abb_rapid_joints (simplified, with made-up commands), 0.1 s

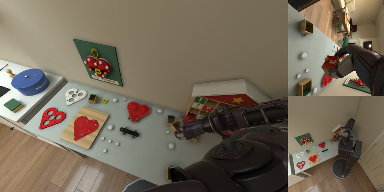R joints 27 100 -88 123 4 17 -11, 257 -293 966, 56 6 -82, -11 99 0, 41, tips 12 13 105, 19 66 105, 6 66 105, -9 35 47, -18 35 42. Torso joints 807. Base. Head -26 52. Camera 118 -37 1521, 56 -27 -78, -44 -90 0
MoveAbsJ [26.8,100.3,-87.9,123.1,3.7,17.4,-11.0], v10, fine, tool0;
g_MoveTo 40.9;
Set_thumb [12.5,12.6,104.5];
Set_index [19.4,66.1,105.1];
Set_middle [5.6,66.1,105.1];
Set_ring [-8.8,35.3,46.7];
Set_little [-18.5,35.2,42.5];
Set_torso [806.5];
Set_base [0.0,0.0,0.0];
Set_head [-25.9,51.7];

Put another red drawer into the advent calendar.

MoveAbsJ [39.6,107.1,-102.6,125.2,21.9,17.0,-24.3], v600, fine, tool0;
g_MoveTo 26.4;
Set_thumb [13.6,31.6,101.3];
Set_index [18.6,56.7,103.9];
Set_middle [5.4,56.7,103.0];
Set_ring [-9.0,35.5,46.6];
Set_little [-18.1,35.2,42.4];
Set_base [-0.2,0.0,0.0];
Set_head [-25.7,51.6];
